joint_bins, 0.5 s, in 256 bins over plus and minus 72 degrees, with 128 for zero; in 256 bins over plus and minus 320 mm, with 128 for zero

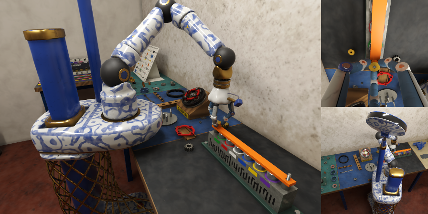R joints -47 49 -68 119 57 55 133, 453 -39 132, 0 -1 -100, -99 11 0, 22, tips 0 -18 146, 15 10 146, -19 9 146. Torso joints 577. Base. Camera 225 -709 509, 0 91 -41, 100 -2 -4

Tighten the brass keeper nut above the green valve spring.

135 118 140 128 115 119 73 44 128 124 130 132 130 130 123 131 130 128 128 128 128
